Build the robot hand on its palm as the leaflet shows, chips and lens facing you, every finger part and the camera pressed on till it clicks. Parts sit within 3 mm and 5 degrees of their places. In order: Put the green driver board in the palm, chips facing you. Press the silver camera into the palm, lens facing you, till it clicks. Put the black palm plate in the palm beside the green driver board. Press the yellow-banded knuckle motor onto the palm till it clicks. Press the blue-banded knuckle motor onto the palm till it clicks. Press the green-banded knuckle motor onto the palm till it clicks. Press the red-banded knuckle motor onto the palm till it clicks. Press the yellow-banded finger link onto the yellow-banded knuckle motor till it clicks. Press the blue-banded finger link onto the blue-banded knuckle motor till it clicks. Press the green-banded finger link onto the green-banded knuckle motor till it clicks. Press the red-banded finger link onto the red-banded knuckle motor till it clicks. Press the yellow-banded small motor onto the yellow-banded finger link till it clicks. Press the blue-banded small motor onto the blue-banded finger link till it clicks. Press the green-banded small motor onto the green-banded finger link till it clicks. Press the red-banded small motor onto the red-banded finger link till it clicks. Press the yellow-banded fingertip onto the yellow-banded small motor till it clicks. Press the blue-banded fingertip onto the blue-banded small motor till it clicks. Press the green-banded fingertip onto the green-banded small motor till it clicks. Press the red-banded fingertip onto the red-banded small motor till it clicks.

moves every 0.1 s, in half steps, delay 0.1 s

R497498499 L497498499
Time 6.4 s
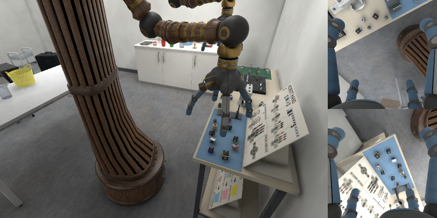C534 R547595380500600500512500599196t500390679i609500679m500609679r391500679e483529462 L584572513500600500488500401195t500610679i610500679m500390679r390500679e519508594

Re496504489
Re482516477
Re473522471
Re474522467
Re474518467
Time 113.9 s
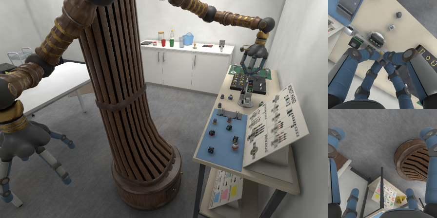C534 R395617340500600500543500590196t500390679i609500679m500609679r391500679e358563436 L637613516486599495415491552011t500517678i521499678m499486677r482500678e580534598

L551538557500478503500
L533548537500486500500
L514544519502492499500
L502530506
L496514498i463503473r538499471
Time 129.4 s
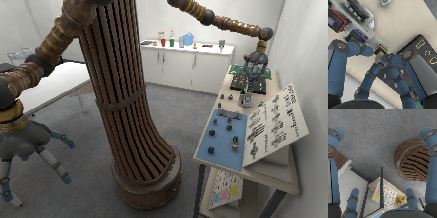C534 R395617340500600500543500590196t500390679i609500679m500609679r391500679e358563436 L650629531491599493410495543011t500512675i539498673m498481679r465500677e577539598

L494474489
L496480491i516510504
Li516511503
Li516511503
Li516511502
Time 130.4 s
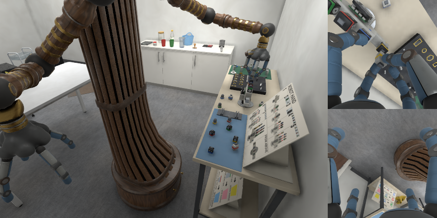C534 R395617340500600500543500590196t500390679i609500679m500609679r391500679e358563436 L651623529491600495409494542011t500512675i562509677m498481679r465500677e578537599

L497484500i517489500
Li517497499
L498498501i517501498
Li514502498
Li510502499
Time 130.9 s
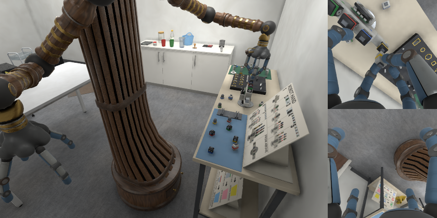C534 R395617340500600500543500590196t500390679i609500679m500609679r391500679e358563436 L650619529491600495410494542011t500512675i591498677m498481679r465500677e578535599

hold
Li503501501r500500502
Li517501495
hold
Li517500494
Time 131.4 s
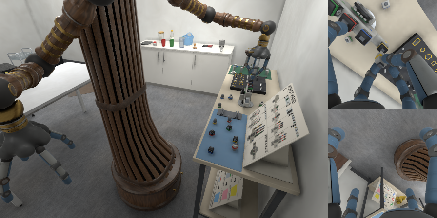C534 R395617340500600500543500590196t500390679i609500679m500609679r391500679e358563436 L650619529491600495410494542011t500512675i606500675m498481679r464500679e578535599

Li515500494
Li512500495
Li510500496
Li508500497
Li507500497
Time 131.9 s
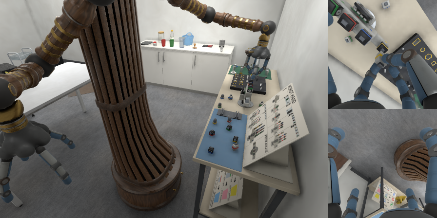C534 R395617340500600500543500590196t500390679i609500679m500609679r391500679e358563436 L650619529491600495410494542011t500512675i627500667m498481679r465500679e578535599

hold
hold
Li506500497
hold
Li505500497
Li504500498
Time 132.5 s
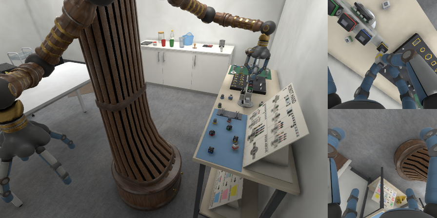C534 R395617340500600500543500590196t500390679i609500679m500609679r391500679e358563436 L650620529491600495410494542011t500512675i637500662m498481679r465500679e578535599

hold
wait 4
L492500506487500480500e455514544
L486502511478500464500
L486512511482500473500
L492526503
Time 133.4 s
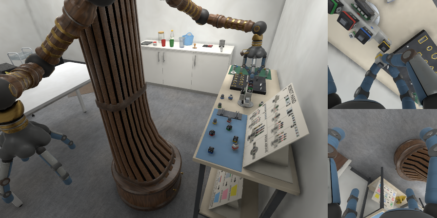C534 R395617340500600500543500590196t500390679i609500679m500609679r391500679e358563436 L649620530507599486410512542011t500512675i640500661m498481679r465500679e569539608

L498538497
L500538497
L500528497
L497518500
L497516502
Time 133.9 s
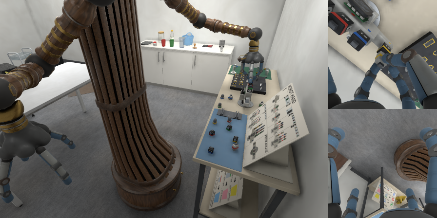C534 R395617340500600500543500590196t500390679i609500679m500609679r391500679e358563436 L649629530509598484410514542011t500512675i640500661m498481679r465500679e564545607

L497518502e500502497
L497518500
L497522500
L498522501
L500518503
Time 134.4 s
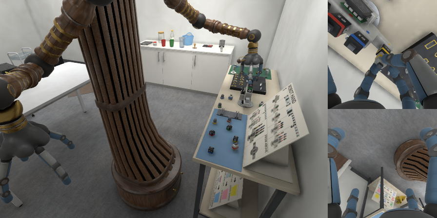C534 R394618340500600500543500590196t500390679i609500679m500609679r391500679e358562436 L649631530510598484410516542010t500511674i640500661m499481679r465500679e564546607

L500506503
L498496504
L498494504
hold
hold
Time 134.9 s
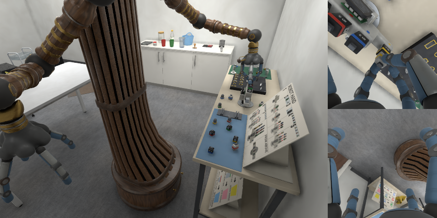C534 R395617340500600500543500590196t500390679i609500679m500609679r391500679e358563436 L649631530509598484410515542011t500511674i640500661m499481679r465500679e564546607

Lt500497495m501515491
Lt500510499m500493500
hold
Lt500510498m499493500
Lt500513501m499493500
L499498498t500511504m500493500
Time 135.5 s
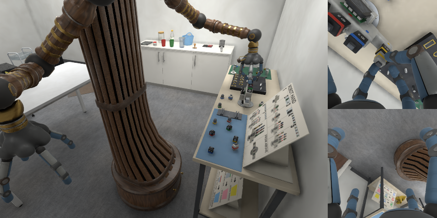C534 R395617340500600500543500590196t500390679i609500679m500609679r391500679e358563436 L649631530509598484410515542027t500521672i640500661m499475679r465500679e564545607

Lt500509506m501492500
hold
Lt500502502
Lt500501501
hold
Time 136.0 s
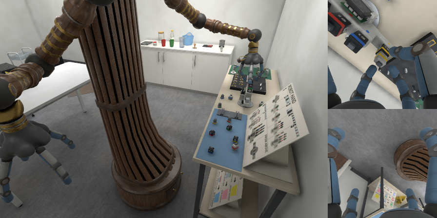C534 R395617340500600500543500590196t500390679i609500679m500609679r391500679e358563436 L649631530509598484410515542049t500534678i640500661m499466679r465500679e564545607

hold
L497486500
L497474500
L498464501
L498460501
L497460500e507478510
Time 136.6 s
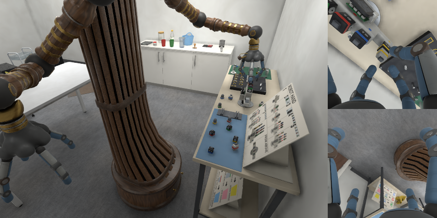C534 R395617340500600500543500590196t500390679i609500679m500609679r391500679e358563436 L649625530509598484410515542049t500534679i640500661m499465679r465500679e564544608

L497466500
L498480501
hold
hold
L497492500t500498500i470500517m501503500r503500500
L497482500t500496500i461500518m501504500r505500500
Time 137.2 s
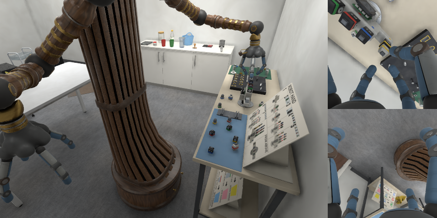C534 R395617340500600500543500590196t500390679i609500679m500609679r391500679e358563436 L649619530509598484410515542049t500534679i640500661m499465679r465500679e565540610

L493474498500502497500i463500514m500504500
L486472495500506497500i477500505
L472480493500512497500i485500501
L463494491501516494500i487500500
L459508489500516493500i488500500
